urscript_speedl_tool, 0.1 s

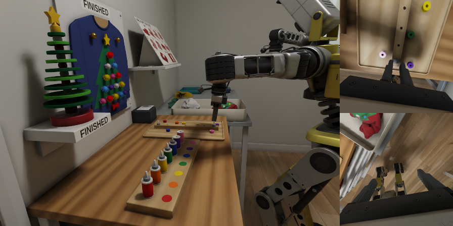R 595 111 1134, 0 100 0, 82 0 58, 110. L 204 289 901, -12 99 4, 30 0 95, 19. Base. Camera 356, -1 27 96, 100 5 0

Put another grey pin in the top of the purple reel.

speedl(in_tool([0.000, 0.000, 0.000, 0.00, 0.00, 0.00]), a=5) # right
rq_move(0) # right
speedl(in_tool([-0.009, 0.003, 0.052, 0.00, 0.00, 0.00]), a=5) # left
rq_move(212) # left
set_base([0.000, 0.000, 0.00])
